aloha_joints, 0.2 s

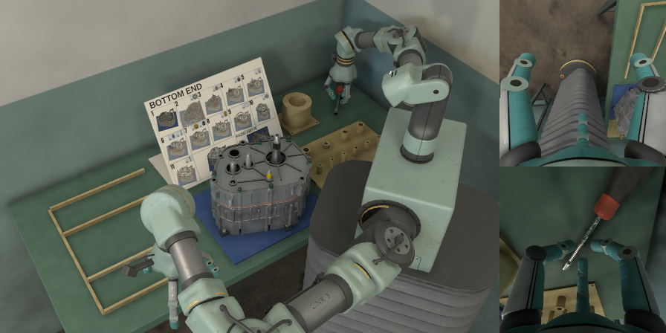R joints 78 82 -111 55 -91 74 -60, 314 -733 25, 0 0 -100, -99 -14 0, 29, tips 0 -22 146, 20 12 146, -19 11 147. L joints 117 67 -97 111 -120 128 -11, 409 367 313, 0 0 -100, 98 -19 0, 142, tips 0 82 146, 71 -41 147, -71 -41 147. Torso joints 352. Base. Camera 53 927 1295, 24 -67 -70, -94 -35 0
[2.033, 1.167, -1.690, 1.940, -2.087, 2.232, -0.197, 1.00, 0.000, 0.082, 0.146, 0.071, -0.041, 0.147, -0.071, -0.041, 0.147, 1.367, 1.438, -1.943, 0.957, -1.595, 1.283, -1.051, 0.20, 0.000, -0.022, 0.146, 0.020, 0.012, 0.146, -0.019, 0.011, 0.147, 0.352, 0.000, 0.000, 0.000]

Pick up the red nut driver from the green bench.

[2.033, 1.168, -1.690, 1.941, -2.087, 2.232, -0.197, 1.00, 0.000, 0.082, 0.147, 0.071, -0.041, 0.147, -0.071, -0.041, 0.147, 1.371, 1.411, -2.022, 0.927, -1.506, 1.222, -1.051, 0.16, 0.000, -0.018, 0.146, 0.017, 0.010, 0.146, -0.015, 0.009, 0.147, 0.353, 0.000, 0.000, 0.000]
